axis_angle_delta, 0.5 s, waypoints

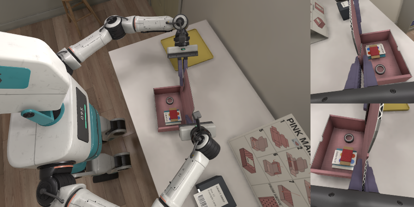R 568 -60 108, 6 61 -79, 100 -10 0, 2. L 581 98 149, -9 -76 -64, -99 12 0, 7. Base. Camera 401 -265 863, 4 38 -93, 98 -20 -4

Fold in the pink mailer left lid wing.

right position: -0.1 -0.1 0.0; rotation: 0.08 0.87 -0.49 0.2; gripper: 4.2
left position: 0.4 0.0 0.0; rotation: 0.02 0.01 -1.00 1.6; gripper: 0.0
base: 0.0 0.0 0.0
